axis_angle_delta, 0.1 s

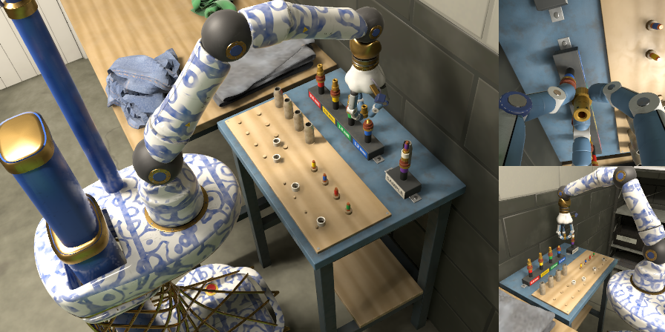R 568 -50 160, -1 0 -100, -74 67 0, 16, tips 0 -16 146, 14 8 146, -14 8 146. Base. Camera 1 -877 1101, 19 65 -74, 89 -43 -14

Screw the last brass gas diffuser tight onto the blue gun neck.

position: 2.1 1.6 -1.3; rotation: 0.02 -0.01 1.00 27.3; gripper: 0.2; thumb: 0.0 0.5 -0.2; index: -0.6 -0.4 -0.3; middle: 0.6 -0.3 -0.3
base: 0.0 0.0 0.0
